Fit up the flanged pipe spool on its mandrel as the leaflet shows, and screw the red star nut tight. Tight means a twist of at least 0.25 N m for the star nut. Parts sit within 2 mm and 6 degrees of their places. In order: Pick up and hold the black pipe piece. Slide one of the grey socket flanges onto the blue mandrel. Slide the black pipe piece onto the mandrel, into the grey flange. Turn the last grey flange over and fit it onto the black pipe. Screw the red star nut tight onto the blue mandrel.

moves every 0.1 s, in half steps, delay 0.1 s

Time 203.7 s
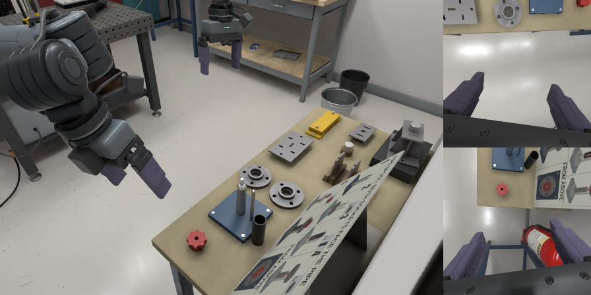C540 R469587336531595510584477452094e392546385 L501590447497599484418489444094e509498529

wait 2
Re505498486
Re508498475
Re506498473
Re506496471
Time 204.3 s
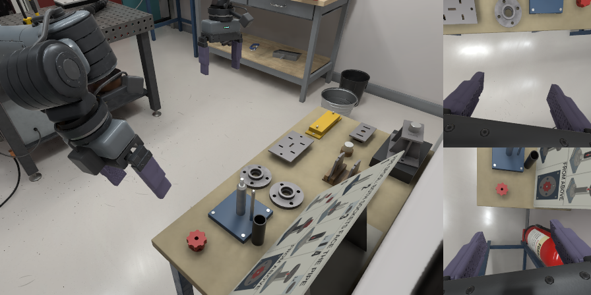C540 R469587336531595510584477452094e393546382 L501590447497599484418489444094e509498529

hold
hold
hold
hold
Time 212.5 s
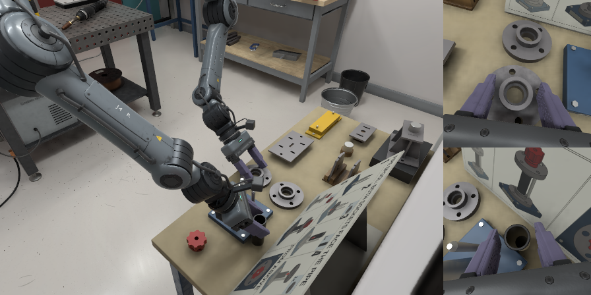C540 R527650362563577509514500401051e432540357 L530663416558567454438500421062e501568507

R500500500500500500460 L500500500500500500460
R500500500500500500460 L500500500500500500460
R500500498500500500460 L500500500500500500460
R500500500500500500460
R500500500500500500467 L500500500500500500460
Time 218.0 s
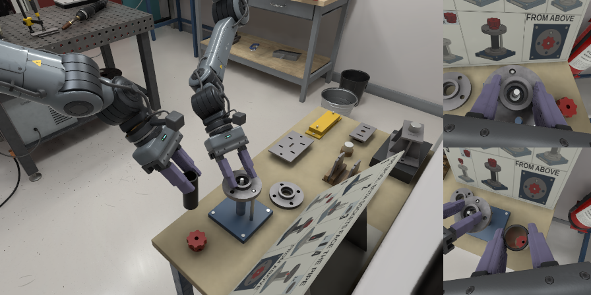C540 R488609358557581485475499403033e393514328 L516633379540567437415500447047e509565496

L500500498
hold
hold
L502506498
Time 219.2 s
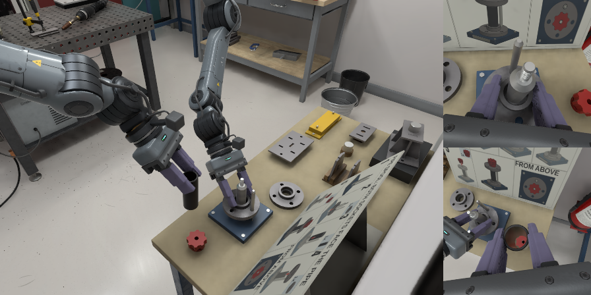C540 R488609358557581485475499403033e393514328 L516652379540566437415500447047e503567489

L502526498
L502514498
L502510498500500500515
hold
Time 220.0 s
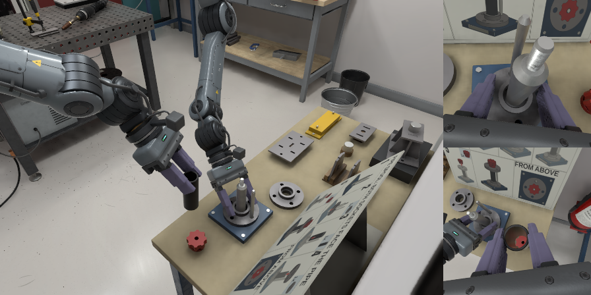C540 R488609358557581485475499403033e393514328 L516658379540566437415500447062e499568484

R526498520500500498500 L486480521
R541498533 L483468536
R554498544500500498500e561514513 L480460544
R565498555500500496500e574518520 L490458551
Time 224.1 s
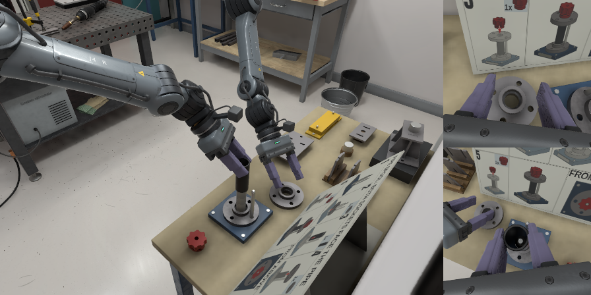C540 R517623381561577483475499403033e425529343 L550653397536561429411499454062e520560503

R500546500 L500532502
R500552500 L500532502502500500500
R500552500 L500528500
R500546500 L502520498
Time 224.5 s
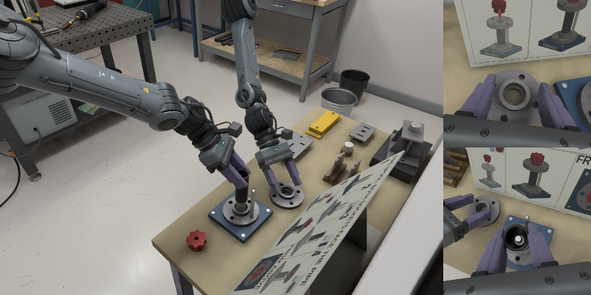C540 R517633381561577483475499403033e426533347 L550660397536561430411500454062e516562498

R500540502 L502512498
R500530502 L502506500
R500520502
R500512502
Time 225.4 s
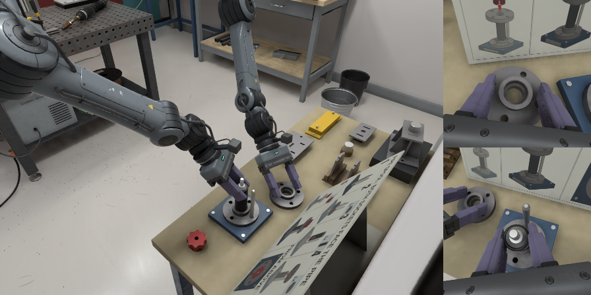C540 R517643381561577483475499403033e428539353 L550662397537561430411500454062e514563495

L500500502500502500460
hold
L500500498500498500460
L500500498500498500490
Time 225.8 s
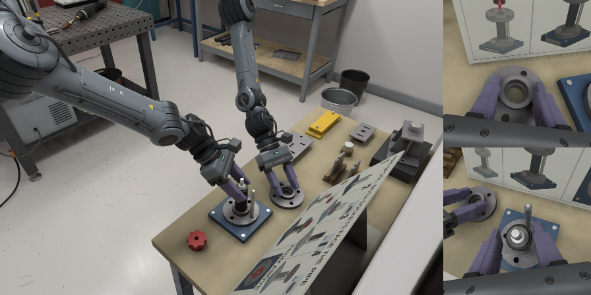C540 R517643382562577484475499403046e428539353 L550662397536561430411500455047e514563495

R500500498 L500500498500500500490
L500500498500500500490
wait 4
R492490501 L500486498
R482478504502502500500 L498470498500502500500
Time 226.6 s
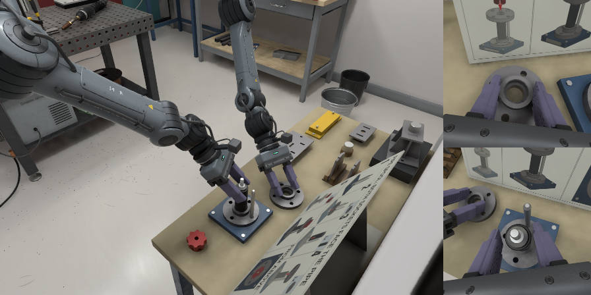C540 R517643381561577484475499403046e428539353 L550662397536561430411500454047e514563495

R474468504506502497500 L494448495498506498500
R470462505509504491484 L488430495500512500500
R466464499521508484500 L473420492500518500500
R466468497532510477500 L463414489500524500500
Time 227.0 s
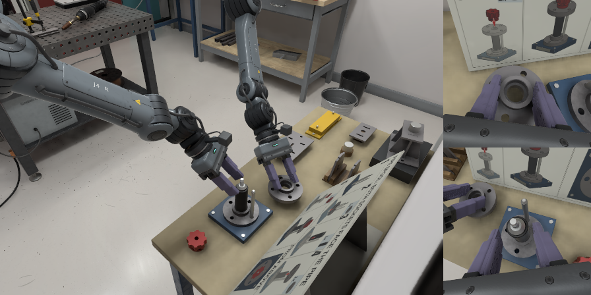C540 R511637382563576486473504404046e423536347 L547653397533563429409501458047e521559503

R465472491544512470500e431496472 L453412486500530500500e538464541
R469476491553512463500e426506480 L451410486500532500500
R471478486559510463500e425514488 L449412486500532500500
R469478485561508467500e428518498 L447414487498534500500
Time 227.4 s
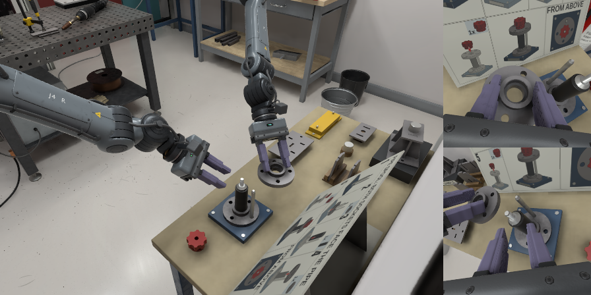C540 R504630381578563502470540413030e408535341 L538635394517564425402501478047e530551512

R468478483564506468500e438520505 L440424483496534500500
R469478487566502470500 L432438482496534500500
R475480490568498474500 L424460482496532500500
R483480493566494478500 L426476484496528500500
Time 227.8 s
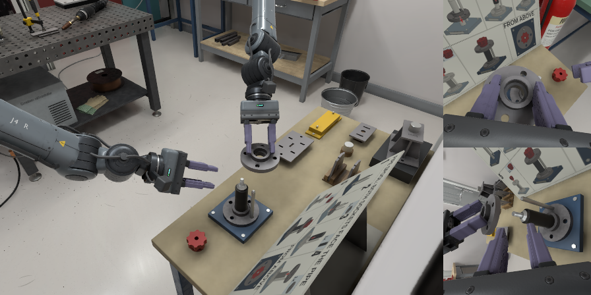C540 R497625378590537522481581444030e394539341 L524619392497563423400501504047e536544514

R496484500561490481500 L439488487496522500500
R505488506553490485500 L457492488496514500500
R511490509541492488500 L477496494
R513494509529494491500 L494496499500502500500
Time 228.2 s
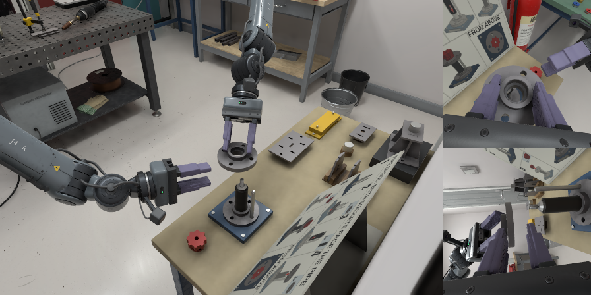C540 R495621377592509539496599487030e391548349 L510616388485562423402501520047e536545511

R510498505516496497500
L502496500498500500500
hold
hold
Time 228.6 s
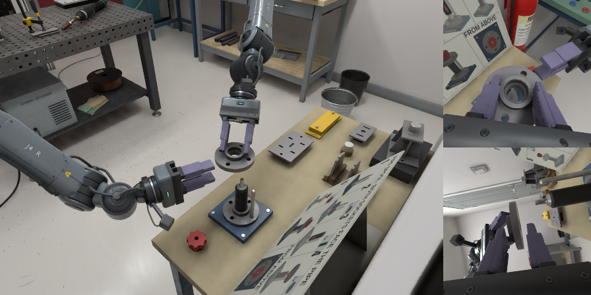C540 R497621379591500542500600501030e393553354 L510616388484562423402501521047e536545511

R506500503
R515500507
R523500510
R529500514
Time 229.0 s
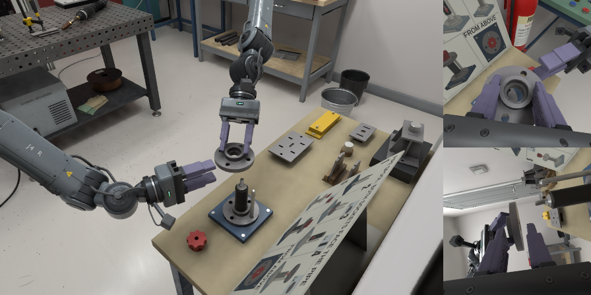C540 R498621379591500542500600500030e394553355 L509616388484561423402501521047e536545511

R529500514
R525500512
R521500508
R514500505
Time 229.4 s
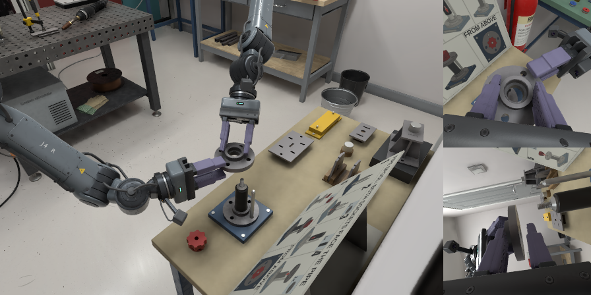C540 R504621382591500542500600500030e398554357 L509616388484561423402501521047e536545511

R508500503
hold
hold
R500500498500502500470
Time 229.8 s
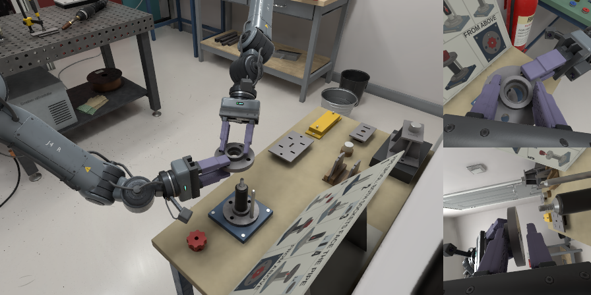C540 R506621383591500542500600500030e400555358 L509616388484561423402501521047e536545511

hold
hold
hold
hold
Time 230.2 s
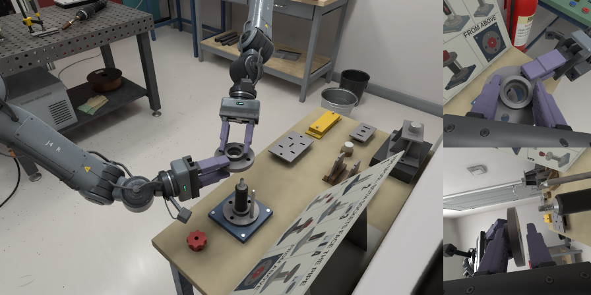C540 R506621383591500541500600500025e399555358 L509616388484561423402501521047e536545511

R500502498498500500500
hold
hold
L502496500500502500515
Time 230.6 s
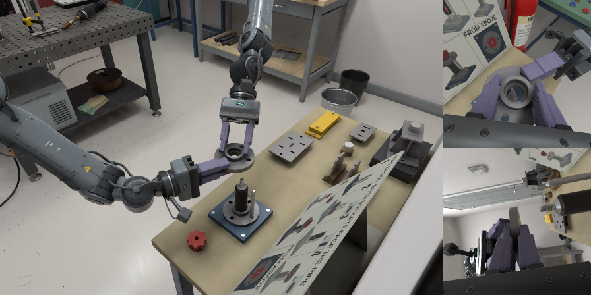C540 R506620383591499542501600500012e399555358 L509617388484561423402501521047e536545511

hold
L500496500500500500500
hold
hold
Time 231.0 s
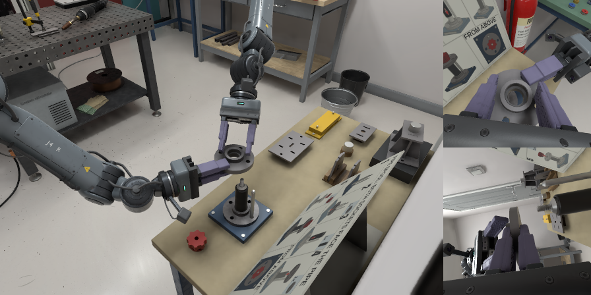C540 R506622383591502541498600499012e399555357 L510615388484561422402501521062e536545511

L502504502
L500502504
L503494512
L506484522
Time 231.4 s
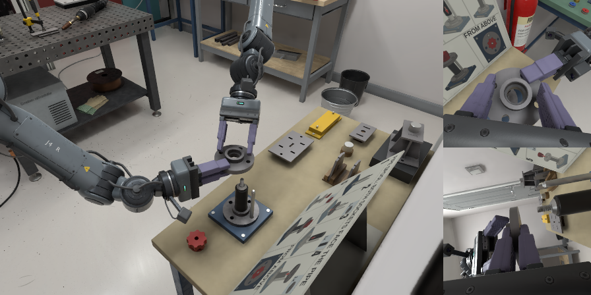C540 R506621383591502542499600499012e399554357 L509616388484561423402501521062e536545511

L513478537498500500500
R500496502504500498500 L518474549
R500496502512502501500 L525474562494500503500
R502496502525504508500 L532476569492500503500
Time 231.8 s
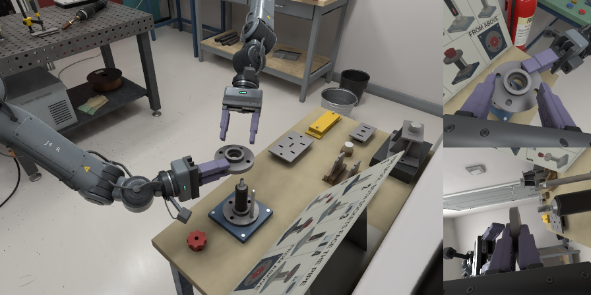C540 R506621383591501542499600499012e399555357 L512611396484561422402501521062e538540519

R504496502544506516500 L532482569492500503500
R504496502562510523500 L531486560490500503500
R502498502581514527500e478518520 L526492546492500503500
R503498506591516530500 L519496532494500501500
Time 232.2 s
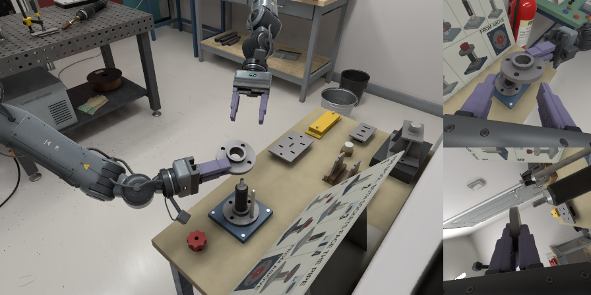C540 R507621383593501537487594530012e396556359 L519607411482555419402500521062e539531533

R505498506597516528500 L509498515
R504498504599516526500 L504500504
R502498504598514524500
R504496504598514520500
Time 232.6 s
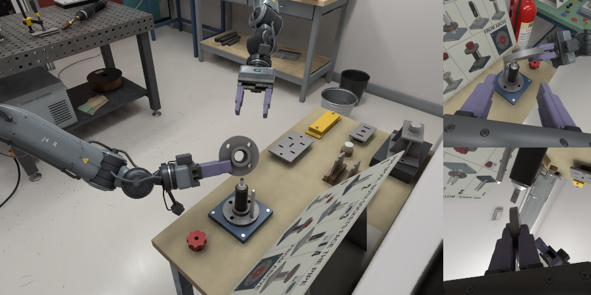C540 R507622385597500525478545586012e390561365 L521606415482553417402500521062e538529537

R505496506600516515500
R505498506602516513500e482520546
R505498506601514509500
R504496504601514505500
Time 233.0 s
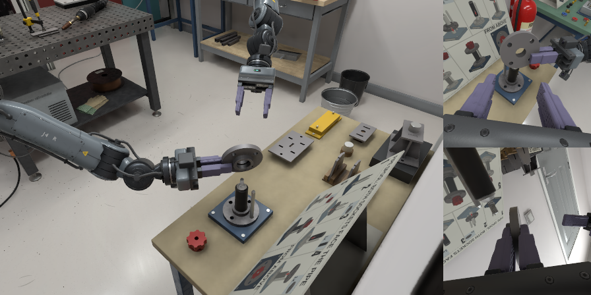C540 R508622385599500513488469594012e384566374 L521607416482553417402500521062e538529537

R503496506601516503500
R503498506598516502500
R504502504588514498500
R502506502576512495500
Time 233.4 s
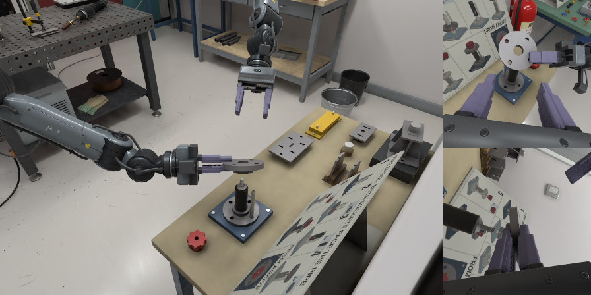C540 R508623386600500500500411546012e380570387 L521607415482553417402500521062e538529537

R502514502556508495500
R500522502536506495500
R502526500516504497500
R502528500504500498500
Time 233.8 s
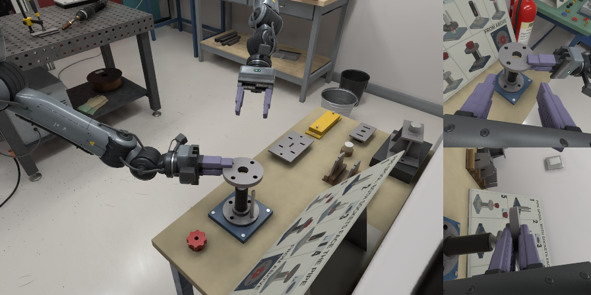C540 R509627387600500493500400502012e382572396 L521607415482553417402500521062e538529537

R502520500
R502512500
R500506500
hold
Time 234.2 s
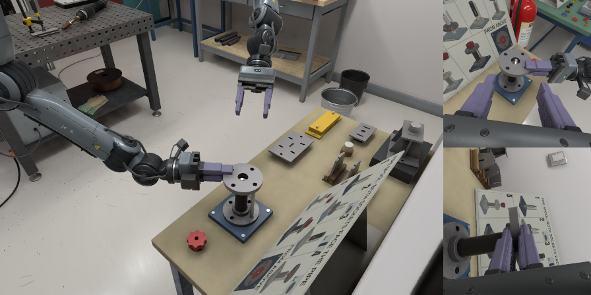C540 R509632387600501493500400499012e386572398 L521607415482553417402500521062e538528537

hold
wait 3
R502494500
hold
hold
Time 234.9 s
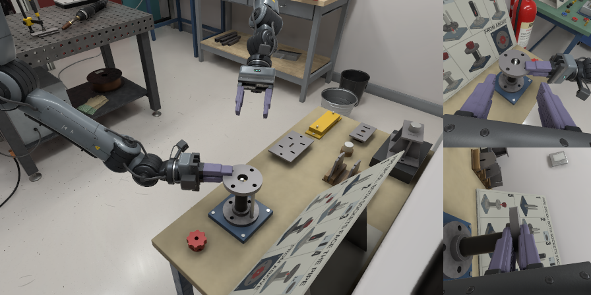C540 R509632387600501493501400499012e386572398 L521607415482553417402500521062e538529537

hold
R500496496498502496500
R497496492498504496500
R497498494
R500502496
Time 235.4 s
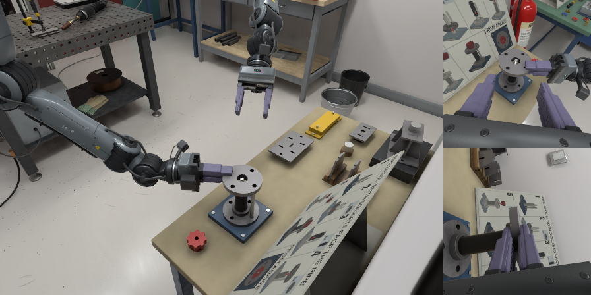C540 R508632386600500491500400500012e386573398 L521607415482553417402500521062e538529537

R502506498
R502506500
R500506500
R500506498
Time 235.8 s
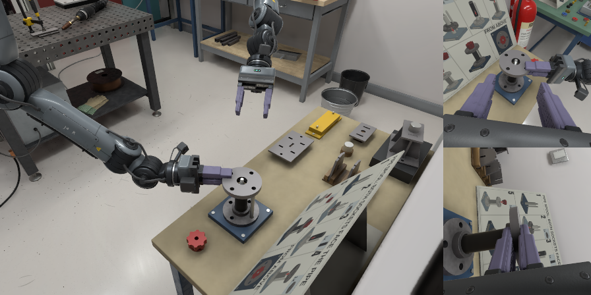C540 R508634386600500491500400500012e388573399 L521607415482553417402500521062e538529537

R502508500
R502508500
R502504500
hold
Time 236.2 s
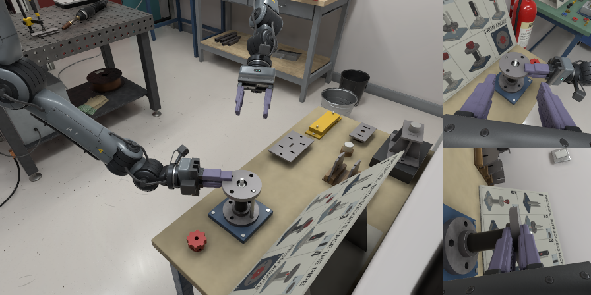C540 R508637386600500491500400500012e390573399 L521607415482553417402500521062e538529537

R500498500
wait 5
R500500500
hold
R500500500500500498500
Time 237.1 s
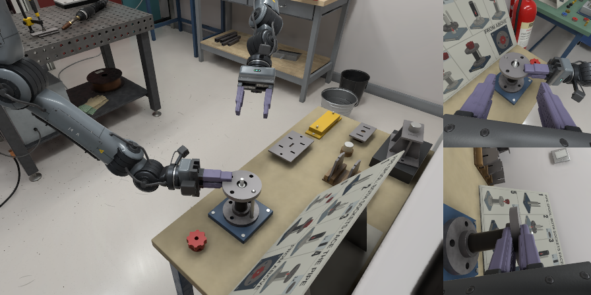C540 R508637386600499491499400500012e391573399 L521607415482553417402500521062e538528537

hold
R500498500500500498514
hold
hold
hold
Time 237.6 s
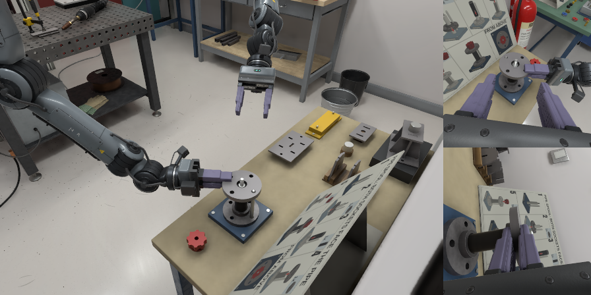C540 R508637386600499491499400500012e391573399 L521607415482553417402500521062e538529537

hold
R498502500
R496502500
R488500501
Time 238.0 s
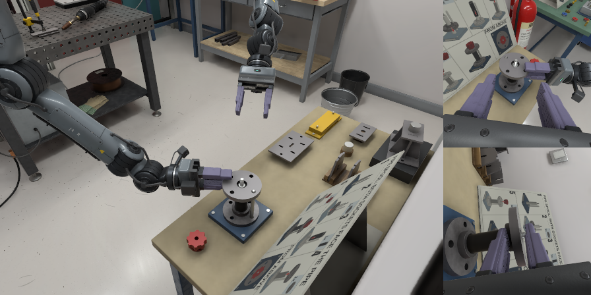C540 R508637386600498491498400500026e391573400 L522607415482553417402500521062e538529537

R476500502498500502500
R462502501495500506500
R458504498489500511538e448494480
R461510487478498524500
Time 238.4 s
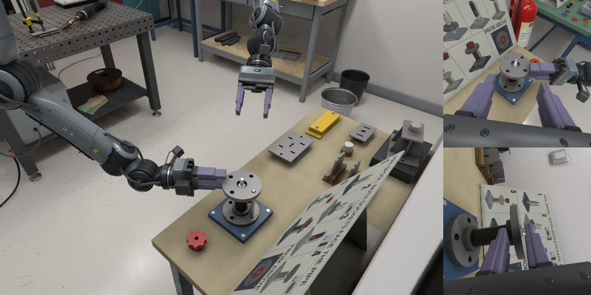C540 R503637386600500491500400502026e385573399 L522607415482553417402500521062e538529537

R468512479467494535500
R475514470456488548500
R483518465449482557500
R487518461447474561500
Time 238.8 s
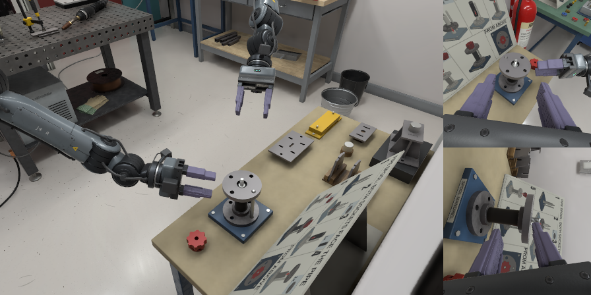C540 R496640382597524492526407526052e373569388 L521607415482553417402500521062e538529537

R487520461447470563500
R487522461451464562500
R485526463457458562500e543468422
R483528461461452562500
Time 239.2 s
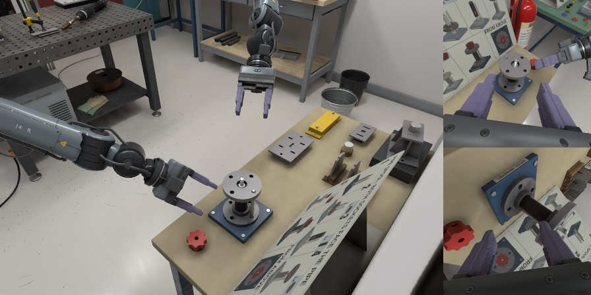C540 R493644374577564495550445566064e373562371 L521607415482553417402500521062e538529537

R481528462467448561500
R481528466475444560500
R481528466481442560500
R483524469487444557500
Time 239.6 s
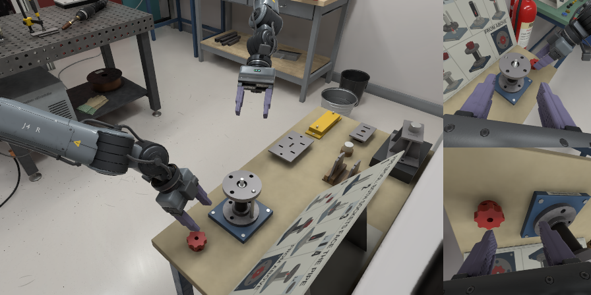C540 R489650366542591498533486593064e389556358 L521607415482553417402500521062e538529537

R486518473492448551500
R488512481497460540500
R489510487500474528500
R494506495501486516500
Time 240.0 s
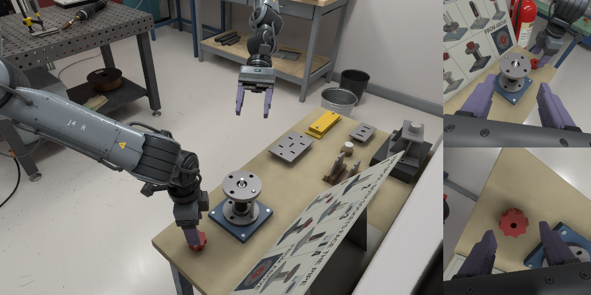C540 R486654359507600500497500600064e413552358 L522607415482553417402500521062e538529537

hold
hold
hold
hold
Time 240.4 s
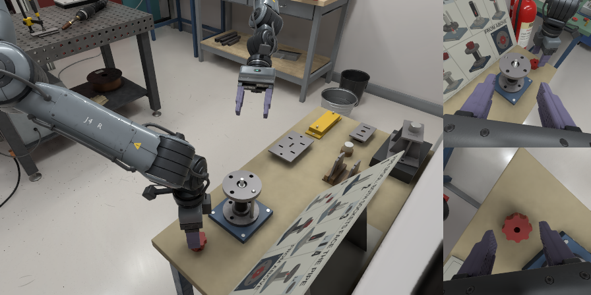C540 R485655359500600501491499600064e418550359 L521607415482553417402500521062e538529537

hold
R500502502
hold
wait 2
R502508500
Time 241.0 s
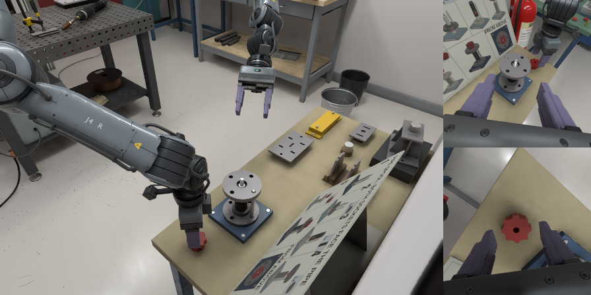C540 R485655359500600501491499600064e418551359 L522607415482553417402500521062e538529537

R504516500498500500500
R506524501
R506528499
R504528500
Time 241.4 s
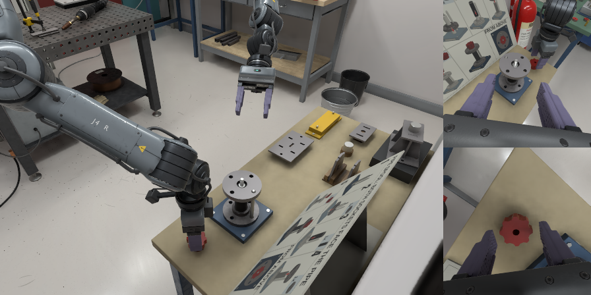C540 R486660359500600500491500600064e420551361 L522607415482553417402500521062e538529537

R502526500
R502520500
R500512500
hold
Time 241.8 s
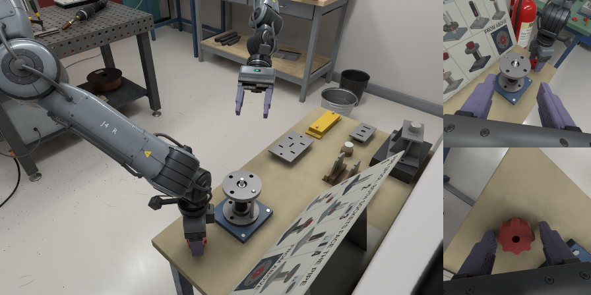C540 R486665359500600500491500600064e424552365 L522607415482553417402500521062e538529537

R500502500
R500500500500500500460
R500500500500500500460
R500500500500500500460
